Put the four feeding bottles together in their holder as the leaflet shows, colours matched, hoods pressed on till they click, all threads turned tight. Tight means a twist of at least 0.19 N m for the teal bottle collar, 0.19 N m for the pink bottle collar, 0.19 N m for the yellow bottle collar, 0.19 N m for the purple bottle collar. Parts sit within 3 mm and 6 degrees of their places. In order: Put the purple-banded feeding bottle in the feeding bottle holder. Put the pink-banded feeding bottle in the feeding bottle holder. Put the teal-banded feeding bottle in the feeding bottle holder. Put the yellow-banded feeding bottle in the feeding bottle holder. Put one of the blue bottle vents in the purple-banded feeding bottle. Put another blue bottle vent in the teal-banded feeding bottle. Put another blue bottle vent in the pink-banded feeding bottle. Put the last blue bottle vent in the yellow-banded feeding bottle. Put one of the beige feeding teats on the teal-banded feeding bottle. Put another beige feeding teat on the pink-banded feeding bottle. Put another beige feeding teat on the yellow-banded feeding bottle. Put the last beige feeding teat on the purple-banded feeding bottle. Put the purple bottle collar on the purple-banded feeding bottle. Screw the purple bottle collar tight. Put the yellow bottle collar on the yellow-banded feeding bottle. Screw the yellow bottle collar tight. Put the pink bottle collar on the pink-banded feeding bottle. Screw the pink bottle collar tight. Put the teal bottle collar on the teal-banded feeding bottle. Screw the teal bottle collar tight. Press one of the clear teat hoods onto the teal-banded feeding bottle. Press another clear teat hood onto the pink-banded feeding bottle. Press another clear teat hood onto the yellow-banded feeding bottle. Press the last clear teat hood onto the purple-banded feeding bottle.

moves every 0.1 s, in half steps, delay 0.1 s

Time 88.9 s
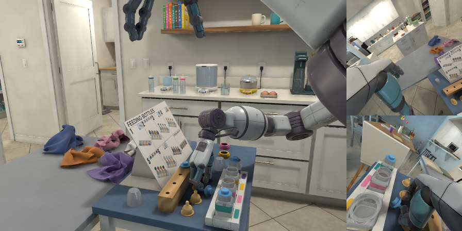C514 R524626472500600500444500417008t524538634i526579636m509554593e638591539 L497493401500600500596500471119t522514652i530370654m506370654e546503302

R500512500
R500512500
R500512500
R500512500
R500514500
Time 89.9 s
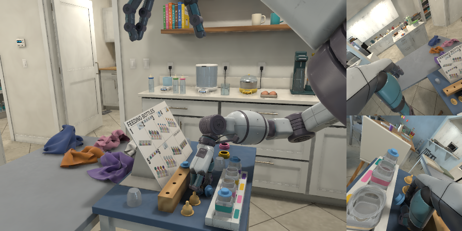C514 R524632472499600500444500417008t524538634i526579636m509554593e640593538 L497493401500600500596500471119t522514652i530370654m506370654e546503302

R500508500
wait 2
R500500500
hold
Rt500506500i500496500
Rt500507500i501495500
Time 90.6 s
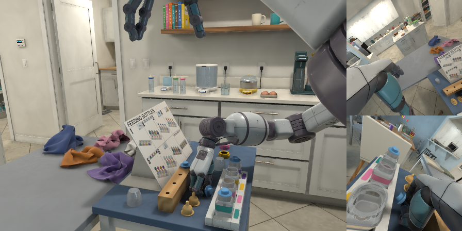C514 R524633472499600500444500417007t524539634i526578636m509554593e640593538 L497493401500600500596500471119t522514652i530370654m506370654e546503302

Ri501495500
Ri501494500
Rt500502500i500495500
Rt500499499i500499499
Rt501501498i501498498m500500497
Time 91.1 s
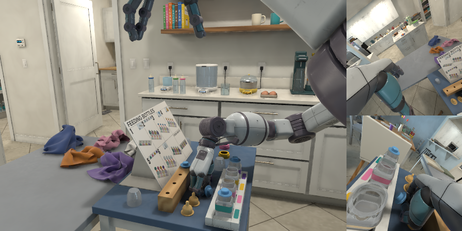C514 R524633472499600500444500417000t524544634i527572636m509554593e640593538 L497493401500600500596500471119t522514652i530370654m506370654e546503302

Rt501504497i501497497m500499496
hold
Rt500505498i500495498m500500496
Rm500500496
Rt501505498m500500496
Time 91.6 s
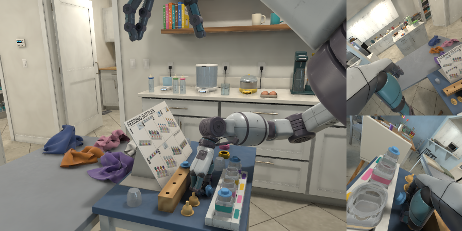C514 R524633472499600500444500417000t524544633i527571635m509554588e640593538 L497493401500600500596500471119t522514652i530370654m506370654e546503302

Rm500500496
Rm500500496
R500498500
Rm500500497
R500496500
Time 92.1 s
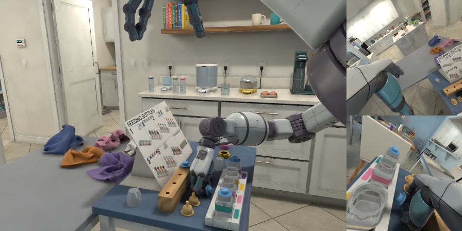C514 R524633472499600500444500417000t524544633i527571635m509554582e640593538 L497493401500600500596500471119t522514652i530370654m506370654e546503302

R500490500m500501498
R498470501
R498446501m500502498
R501422504
R508412509
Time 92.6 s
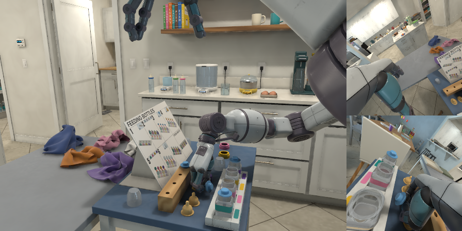C514 R524625472499600500444500417000t524544633i527571635m509555579e638590540 L496493401500600500596500471119t522514652i530370654m506370654e546503302

R520416530499504498500
R535428552499508498500e532462546
R546446576499522498500
R554460588499532498500
R556474597499540498500
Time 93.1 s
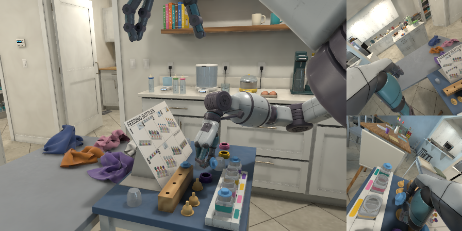C514 R532607484499600500435500424000t524545633i527571635m509556578e649581551 L496493401500600500596500471119t522514652i530370654m506370654e546504302

R555482599500542500500
R557494598500542500500
R558504597500542500500
R563518593499542498500
R566526588500542500500
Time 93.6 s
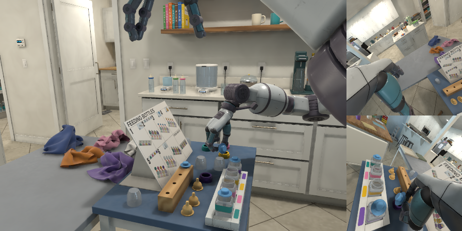C514 R546605509499600500412499452000t524545633i527571635m509556578e676572562 L496493401500600500596500471119t522514652i530370654m506370654e546504301

R573538580502540499500
R575544573502538499500
R576554565500526500500
R572558557500514500500
R561558546500506500500
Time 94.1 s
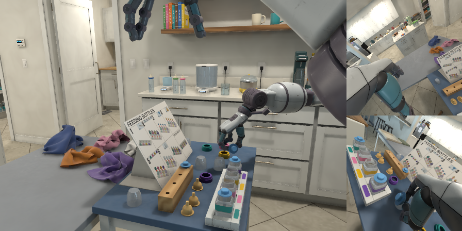C514 R565616528499600499402499481000t524545633i527571635m509556578e702556567 L497493401500600500596500471119t522514652i530370654m506370654e546504301

R545556533
R525556518
R511554507
R501534502
R498512501
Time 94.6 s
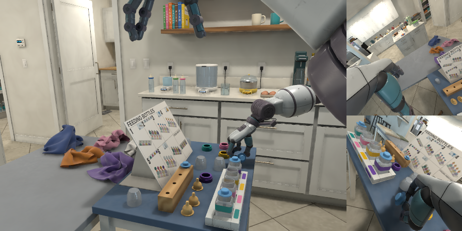C514 R573630534500600499402499482000t524545633i527571635m509556578e707553567 L497493401500600500596500471119t522514652i530370654m506370654e546504301

hold
hold
hold
R500502500
R500508500
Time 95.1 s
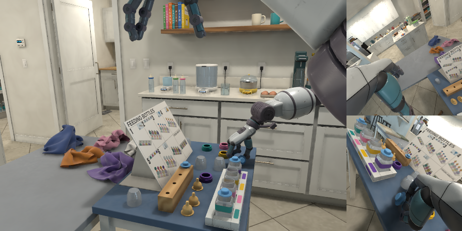C514 R573631534500600499402499482000t524545633i527571635m509556578e707553567 L497493401500600500596500471119t522514652i530370654m506370654e546504302

R500512500
R500512500
R500512500
R500512500
hold
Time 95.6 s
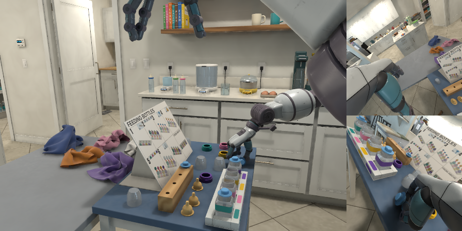C514 R573634534500600499402499482000t524545633i527571635m509556578e707555567 L497493401500600500596500471119t522514652i530370654m506370654e546504302

hold
R500500500
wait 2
Rt501502499i500498499
R500498500t500499500i500500501
Ri500501500
Rt500499500
